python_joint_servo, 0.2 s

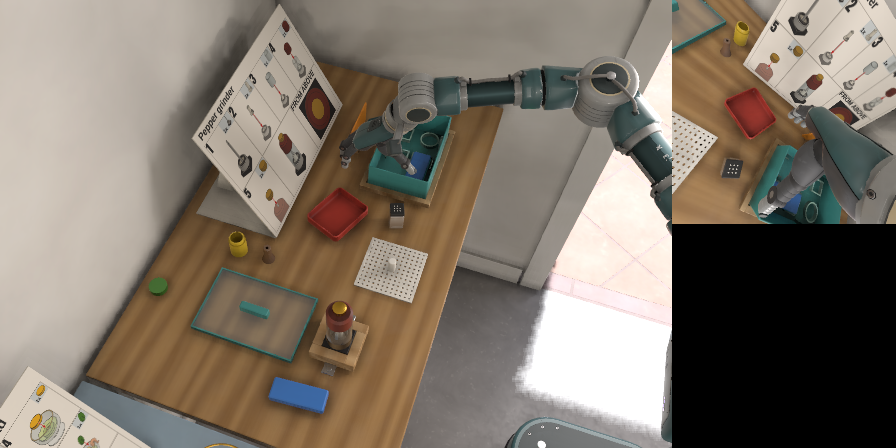R joints 106 48 -117 68 95 -58 20, 669 -327 122, -21 -3 -98, 98 -1 -21, 96, tips 15 -28 114, 21 118 117, 4 118 118, -12 117 116, -28 113 96. Torso joints 603. Base. Camera 465 539 1205, 18 -54 -82, -95 -32 0
arm.servo_j([1.855, 0.831, -2.037, 1.189, 1.664, -1.005, 0.353])
arm.gripper.move(0.096)
arm.move_thumb(0.015, -0.028, 0.114)
arm.move_index(0.021, 0.118, 0.117)
arm.move_middle(0.004, 0.118, 0.118)
arm.move_ring(-0.012, 0.117, 0.116)
arm.move_little(-0.028, 0.113, 0.096)
torso.move(0.603)
base.move(0.000, 0.000, 0.000)

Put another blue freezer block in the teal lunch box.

arm.servo_j([1.848, 0.691, -2.040, 1.126, 1.680, -0.988, 0.427])
arm.move_thumb(0.015, -0.025, 0.116)
arm.move_index(0.021, 0.115, 0.119)
arm.move_middle(0.004, 0.115, 0.120)
arm.move_ring(-0.012, 0.115, 0.116)
arm.move_little(-0.028, 0.112, 0.096)
